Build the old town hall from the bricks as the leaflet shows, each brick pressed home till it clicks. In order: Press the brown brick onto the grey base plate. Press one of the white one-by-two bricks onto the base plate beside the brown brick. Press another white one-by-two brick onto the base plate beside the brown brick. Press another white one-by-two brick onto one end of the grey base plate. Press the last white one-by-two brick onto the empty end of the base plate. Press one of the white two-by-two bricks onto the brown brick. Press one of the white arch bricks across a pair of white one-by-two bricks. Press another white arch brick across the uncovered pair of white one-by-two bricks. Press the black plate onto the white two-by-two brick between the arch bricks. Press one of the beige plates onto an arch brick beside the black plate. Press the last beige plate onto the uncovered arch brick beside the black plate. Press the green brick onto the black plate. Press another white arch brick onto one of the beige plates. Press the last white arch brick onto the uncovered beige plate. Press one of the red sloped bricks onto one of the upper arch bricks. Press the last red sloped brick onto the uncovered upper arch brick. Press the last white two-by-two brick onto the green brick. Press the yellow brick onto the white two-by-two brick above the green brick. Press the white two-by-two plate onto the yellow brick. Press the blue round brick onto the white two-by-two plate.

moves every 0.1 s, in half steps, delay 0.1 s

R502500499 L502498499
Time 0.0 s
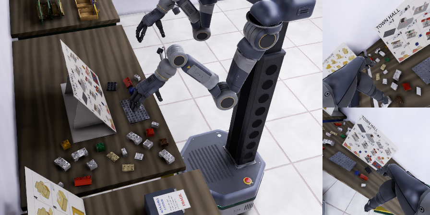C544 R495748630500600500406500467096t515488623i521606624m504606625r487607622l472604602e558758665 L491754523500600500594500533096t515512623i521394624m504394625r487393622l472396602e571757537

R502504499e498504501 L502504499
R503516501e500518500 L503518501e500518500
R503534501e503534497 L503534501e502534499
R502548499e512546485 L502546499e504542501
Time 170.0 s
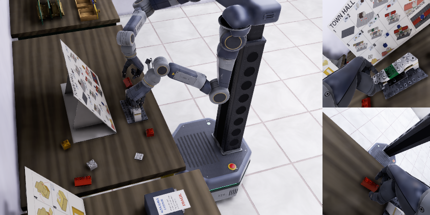C544 R467800622459590484584544533025t515519624i515575626m506543574r490540566l479539560e484742691 L477794561499600499595501530016t516476624i516435626m507455563r490457556l478458551e571780571

L502504499t500491499i501509498
L502506499t500500501i500501500
L502502499t500502500i500498500
L502494499t500502500i500497500
L502480499t500503499i500496499
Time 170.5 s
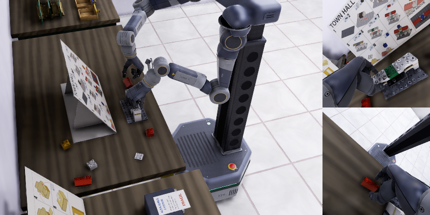C544 R467800622459590484584544533025t515519624i515575626m506543574r490540566l479539560e484742691 L477794561499600499595501530019t516478625i515433626m507455563r490457556l478458551e571780571

L497470499t500507500i500490500m500501503r500501502l500501501e476496509
L474476492502500499500t500511500i500487500m500501507r501504504l501503503e455492512
L453490487t500507500m500502507r500501505l500501504
L464500488502500499500m500501507r500501503l501501503
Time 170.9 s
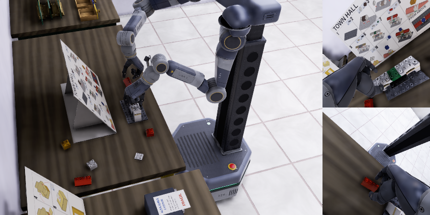C544 R467800622459590484584544533025t515519624i515575626m506543574r490540566l479539560e484742691 L473790560499600500595501530032t516486624i515422626m507456567r490459558l478460553e563779573

L487510494m500500505r500500506l500499504
L502518499500500500500l501501504
L504524501r500501505l501501504
L503524501t499499501r500500502
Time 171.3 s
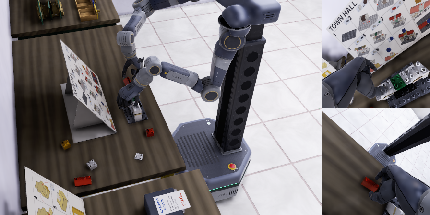C544 R467800622459590484584544533025t515519624i515575626m506543574r490540566l479539560e484742691 L470792559500600500595500530036t516488624i515419626m507457573r490460565l478461558e562779573

R500500500 L502524499
L504526499
L506522498
L506498498
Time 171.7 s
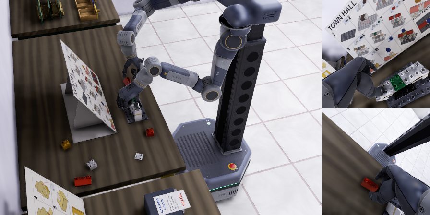C544 R467800622459590484584544533025t515519624i515575626m506543574r490540566l479539560e484742691 L469792559500600501595500530035t514488624i515419626m507456574r490460566l479461559e561779573

L506474498
L504470499t501500500
L504484501
hold
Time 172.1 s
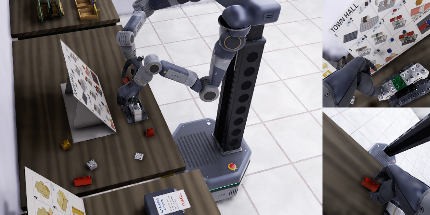C544 R467800622459590484584544533025t515519624i515575626m506543574r490540566l479539560e484742691 L470788559500600500595499530034t515487625i515419626m507456574r490460566l479461559e560778573

hold
R501510502t500504500i500495500 Lt500501500
R501522502t500505500
R503530501t500505500i500494500
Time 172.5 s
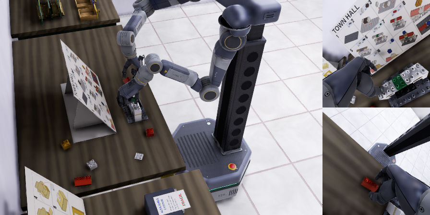C544 R467802622459590484584544533023t515521624i515573626m506543574r490540566l479539560e485743691 L470788559500600500595500530034t515487625i515419626m507456574r490460566l479461559e560778573

R504530501t500504500i500494500
R503522501t500504500i500494500
R503512501t500504500i500494500
R502504499t500504500i500494500
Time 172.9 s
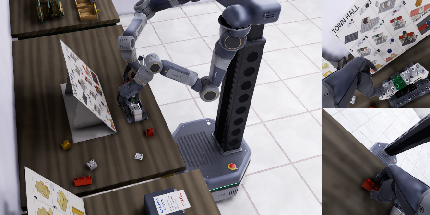C544 R467808623459590484584544533014t515526624i516566626m506543574r490540566l479539560e486745691 L470788559500600500595500530035t515487625i515419626m507456574r490460566l479461559e560778573

Rt500504500i500494500
Rt499505500i500494500
Ri501494500
Rt500501499i501497499
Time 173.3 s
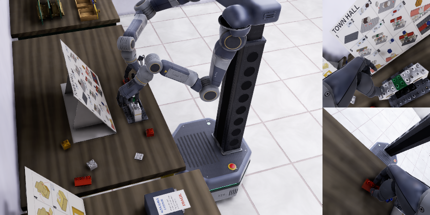C544 R467808622459590484584544533007t515530625i515560626m506543574r490540566l479539560e486745690 L470788559500600500595500530035t515487625i515419626m507456574r490460566l479461559e560778573

Rt501506498i501494497m500500498r500500498l500501499
Rt501508498i501493497m500500497r500500497l500500497
Rt501509498
Rm500500497r500500497l501500497
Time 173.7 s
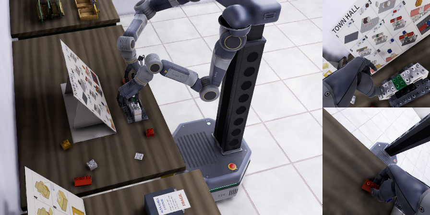C544 R467808622459590484584544533006t515530624i516558625m506543572r490540564l479539558e486745690 L470788559500600500595500530035t515487625i515419626m507456574r490460566l479461559e560778573

Rt501507498i501493498m500500497r500500497l501501497
Rm500500497
R502498499500502500500m500500497r500500497l500500498
R502496499500506500500m500500497l500500498
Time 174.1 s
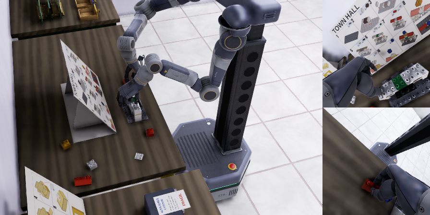C544 R467808622459590484584544533005t515531624i516559625m507544569r490540561l479540555e486745690 L470788559500600500595500530035t515487625i515419626m507456574r490460566l479461559e560778573

R503494501500512500500
R503492501500518500500m500500497r500501498l500501499
R500492500500526500500
R500496500500532500500
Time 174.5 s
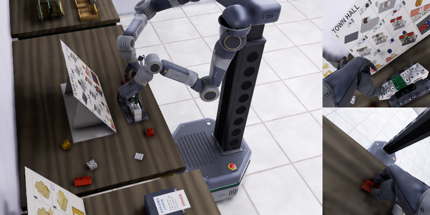C544 R467807623458590488587544523006t515531624i516558625m507544566r490540559l478540553e487746691 L470788559500600500595500530035t515487625i515419626m507456574r490460566l479461559e560778573

R500498500500536500500
R501498502500538500500m500501500r500502499l500501499
R501498502501538502500
R500498500501538502500e503504501
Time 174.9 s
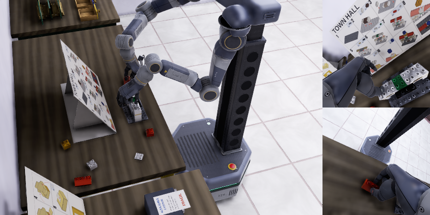C544 R466806623456590500590544499006t515531624i516559625m507544565r490542558l478541552e489749691 L470788559500600500595500530035t515487625i515419626m507456574r490460566l479461559e560778573

R499498498500538500500
R498498501500538500500
R498498501500538500500
R498500501500538500500
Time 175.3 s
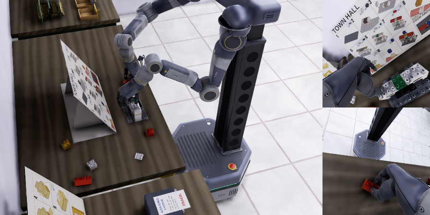C544 R466806624458590513586544473006t515531624i516559625m507545565r490542557l478541552e490750691 L470788559500600500595500530035t515487625i515419626m507456574r490460566l479461559e560778573

R498500501500538500500
R499498503500538500500
R499498503500538500500
R498500501499538503500
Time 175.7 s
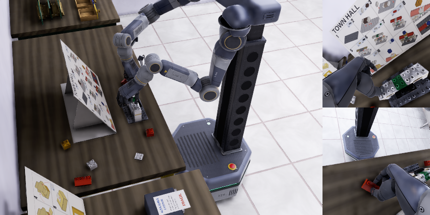C544 R465806624464590525574543449006t515531624i516558625m507545565r490542557l478541552e492753691 L470788559500600500595500530035t515487625i515419626m507456574r490460566l479461559e560778573

R498500501499538503500t501506499
R498500501500536500500t501505499i500496499
R498500501500534500500t501503499i500497499m500500501r500500501l501499501e504502501
R498502501500534500500m500499502r500499502l501499502
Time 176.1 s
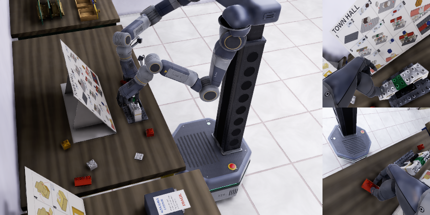C544 R465807625472590534557544430004t516532624i516558625m507545565r490542557l478541552e494755692 L470788559500600500595500530035t515487625i515419626m507456574r490460566l479461559e560778573

R498504501500528500500
R501504502500522500500m500500502r500499502
R503504501500514500500
R502504499501508502500
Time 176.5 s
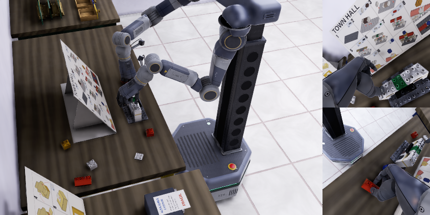C544 R465807625480590539542544420004t516532624i516558625m507544567r490541560l479540554e496756692 L470788559500600500595500530035t515487625i515419626m507456574r490460566l479461559e560778573

hold
hold
R501490502t500503500i500498500l500500501
R501480502499498498500t500501500i500499500l500500501
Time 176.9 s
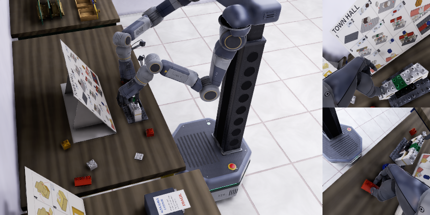C544 R465808625480590540540544420004t516532624i516557625m507544567r490541560l479540554e496756692 L470788559500600500595500530035t515487625i515419626m507456574r490460566l479461559e560778573

R503478501497490497500t500499500i500501500l500500499
R503480501495480498500t500497500i500502500l500500499 L503498501
R503482503492472496500t500496500i500504500
R501484504492466495500t500494500i499507500m500500501l500500501
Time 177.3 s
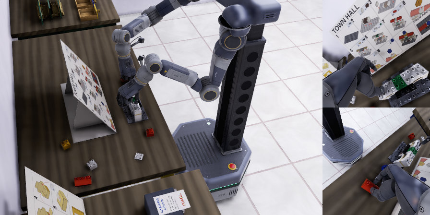C544 R465803625478591535549541423006t516530624i516559625m507544568r490541560l478540554e495754693 L470788559500600500595500530035t515487625i515419626m507456574r490460566l479461559e560778573

R501486504494464494500t500486500i499516500m500500502r500500502l501499502
R501490504494464494500t499479500i499523500l501499504
R501492504493464492500t500474500i500528500m499500502l500499504
R499494504493464492500t499480500i500522500m499499505r500500502
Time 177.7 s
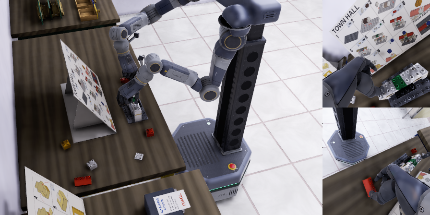C544 R465801626475594523570534437033t515514624i515578626m507544569r490541562l479539557e493752693 L470788559500600500595500530035t515487625i515419626m507456574r490460566l479461559e560778573

R501496504495464491500t500489500l500500502e484484497
R501496504495464491500r500500502
R501496504495462491500r500500502
R499498503497462491500
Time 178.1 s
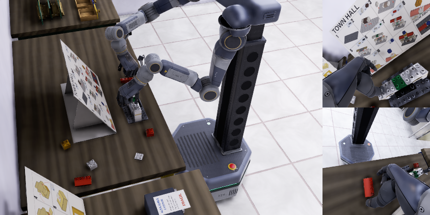C544 R464800626476596512587526458056t515498624i515595626m506543574r490541564l479539559e490749692 L470788559500600500595500530035t515487625i515419626m507456574r490460566l479461559e560778573

R499498503497464491500
R501498502497464491500r500499501
R501500502498464490500
R499500504500464489500
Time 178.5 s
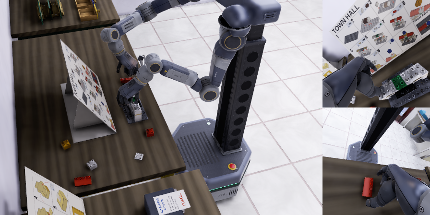C544 R464800627482598503597519483056t515498624i515595626m506543574r491540565l479539559e487747688 L470788559500600500595500530035t515487625i515419626m507456574r490460566l479461559e560778573

R499498503500464489500
R501498502500464489500e479476476
R501500502501462491500e475464477
R499500503501462491500e472456474
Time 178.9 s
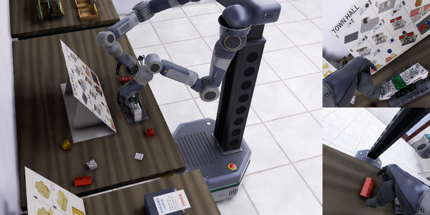C544 R464800627490599499599510511056t515498624i515595626m506543574r491540566l479539559e482741683 L470788559500600500595500530035t515487625i515419626m507456574r490460566l479461559e560778573

R498500501503464490500e474456469
R500500500503466490500e478462468
R500500500504470492500e482466468
R501498502502476495500
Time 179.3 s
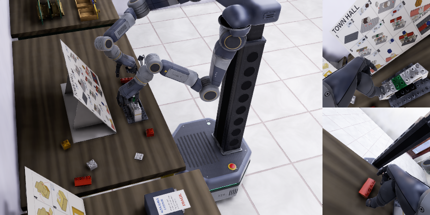C544 R464801627497600499593503537056t515498624i515595626m506543574r491540566l479539559e477733677 L470788559500600500595500530035t515487625i515419626m507456574r490460566l479461559e560778573

R501498502501484496500
R501500502501490497500
hold
hold
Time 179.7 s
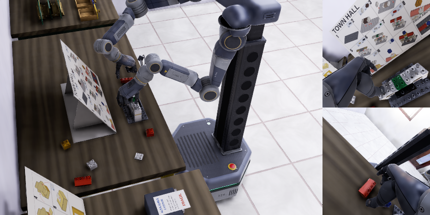C544 R463801627500600500588500548056t515498624i515595626m506543574r491540566l479539559e477732675 L470788559500600500595500530035t515487625i515419626m507456574r490460566l479461559e560778573

hold
R503498501500506500500 L509496490t500509500i500491500
R503498501500510500500 L517494477500498500500t500514500i500486500
R500500500500520500500 L531492455500494500500
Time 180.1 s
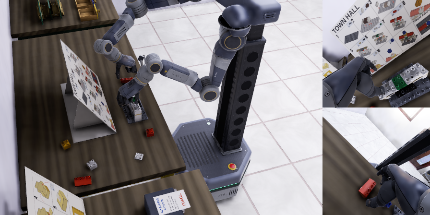C544 R463801628500600500589500545056t515498624i515595626m506543574r491540566l479539559e477732675 L471788557500600500595500530041t515491625i515415626m507456574r490460566l479461559e561779573

R498500501500528500500 L545488435500492500500
R498498501500532500500 L558484418500490500500
R498498501500530500500 L567484404500490500500
R498498501500522500500 L570484398500490500500
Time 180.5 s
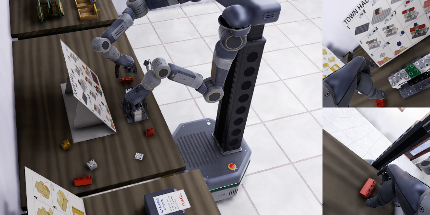C544 R463801628500600500597500526056t515498624i515595626m506543574r491540566l479539559e478734678 L481785542500600500593500536056t515501625i515405626m507456574r490460566l479461559e565779571

R500500500500514500500e500496506 L570486400500488500500
L562496412500490500500
R501498502 L550508431500492500500
L530518459
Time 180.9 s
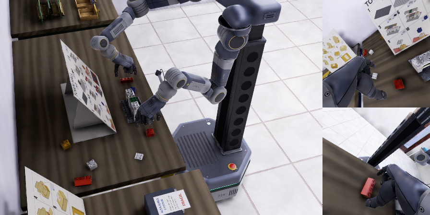C544 R462801627500600500599500517056t515498624i515595626m506543574r491540566l479539559e478734679 L495784522500600500590500543056t515501625i515405626m507456574r490460566l479461559e566780570

L514522484
L503516497
hold
hold
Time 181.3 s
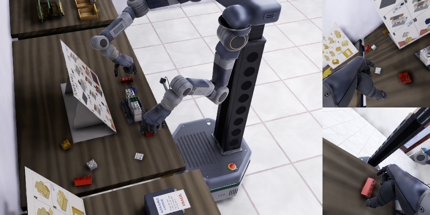C544 R462801628500600500598500517056t515498624i515595626m506543574r491540566l479539559e478734679 L498788518500600501590500544056t515501625i515405626m507456574r490460566l479461559e568780570

L503498501
R503500501t500505500i500497500
R503510501t500506500i500496500
R503522501i500496500
R502530499t500506500i500496500
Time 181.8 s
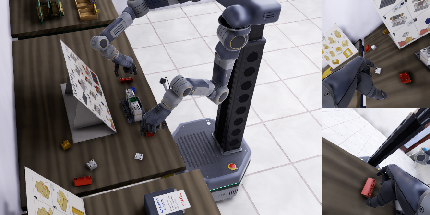C544 R462802628500600500598500518050t515503624i515592626m506543574r491540566l479539559e478735679 L498787518500600500590500544056t515501625i515405626m507456574r490460566l479461559e569780570

R502532499t500505500i500496500
R503524501t500505500i500496500
R503512501t500505500i500496500
Rt500505500i500496500
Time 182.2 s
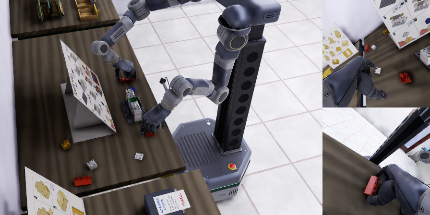C544 R462808628500600500598500518042t515508624i515588626m506543574r491540566l479539559e479737677 L498788518500600500590500544056t515501625i515405626m507456574r490460566l479461559e569780570

Rt500504500i500496500
Rt500502500i500498500
Rt500508500i500492500m500500498r500500498l500500499
Rt501514499i501486499m500500497r500500497l500500497
Rt501516499i501484499l501500497
Rt501517498i502484499m501500497r500500497
